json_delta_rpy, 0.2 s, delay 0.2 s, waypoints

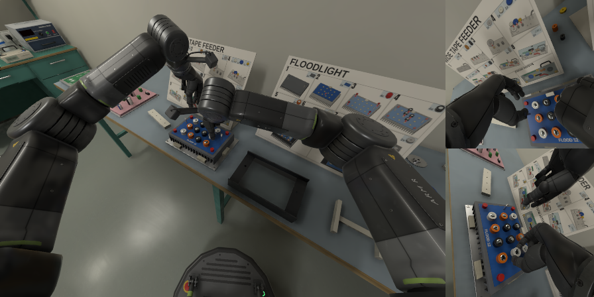R 526 77 81, 1 -4 -100, 96 27 0, 9, tips 15 29 124, 15 60 126, 7 45 62, -10 43 56, -22 42 51. L 618 150 142, -15 14 -98, -96 22 18, 27, tips 15 -26 124, 23 -68 125, 6 -68 125, -10 -40 66, -21 -39 60. Base. Head 4 42. Camera 149 7 454, 64 5 -77, 7 -100 -1

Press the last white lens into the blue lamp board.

{"right": {"position": {"x": 1.4, "y": -1.7, "z": -9.2}, "grip": 0.00, "thumb": {"thumb_x": 1.0, "thumb_y": 11.5, "thumb_z": -3.0}, "index": {"index_x": 1.6, "index_y": -11.0, "index_z": -3.3}, "middle": {"middle_x": 0.0, "middle_y": 0.0, "middle_z": -0.1}, "ring": {"ring_x": -0.1, "ring_y": 0.2, "ring_z": -0.3}, "little": {"little_x": 0.7, "little_y": -0.9, "little_z": 0.7}}, "left": {"position": {"x": 0.8, "y": 0.5, "z": -0.3}, "rotation": {"roll": 0.2, "pitch": -0.2, "yaw": 0.0}, "grip": 0.27, "thumb": {"thumb_x": 0.1, "thumb_y": 0.3, "thumb_z": 0.1}, "index": {"index_x": 0.0, "index_y": 0.6, "index_z": -0.2}, "middle": {"middle_x": 0.0, "middle_y": 0.5, "middle_z": -0.4}, "little": {"little_x": 0.4, "little_y": -0.1, "little_z": -0.8}}, "base": {"forward": -0.1, "left": -0.1, "turn_left": 0.0}}
